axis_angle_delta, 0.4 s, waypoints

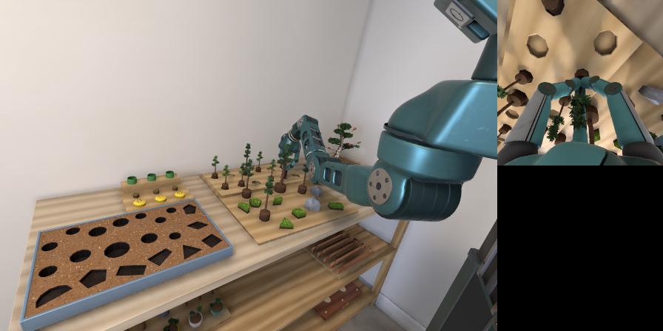R 498 -516 75, 7 -10 -99, -91 40 -11, 0, tips 0 -7 152, 8 4 152, -8 4 152. Base. Camera 131 459 477, 46 -80 -37, -84 -53 10

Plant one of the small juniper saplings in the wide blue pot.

position: 4.3 2.7 6.8; rotation: -0.18 -0.01 0.98 5.9; thumb: 0.0 0.8 -0.3; index: -1.0 -0.6 -0.6; middle: 1.0 -0.6 -0.6
